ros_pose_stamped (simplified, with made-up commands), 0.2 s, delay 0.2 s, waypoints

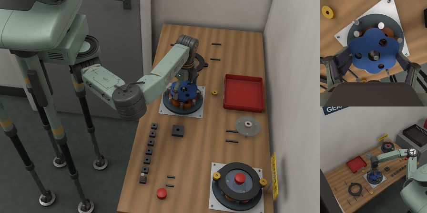R 617 75 60, 0 0 -100, -51 -86 0, 110. Base. Camera 666 -957 1140, -10 65 -76, 99 15 0
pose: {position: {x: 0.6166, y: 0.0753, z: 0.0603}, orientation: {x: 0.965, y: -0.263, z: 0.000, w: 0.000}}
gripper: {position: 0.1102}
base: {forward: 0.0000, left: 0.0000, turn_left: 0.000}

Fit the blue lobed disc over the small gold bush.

pose: {position: {x: 0.6167, y: 0.0753, z: 0.0504}, orientation: {x: 0.966, y: -0.257, z: 0.001, w: 0.000}}
gripper: {position: 0.0990}
base: {forward: -0.0001, left: -0.0002, turn_left: 0.000}
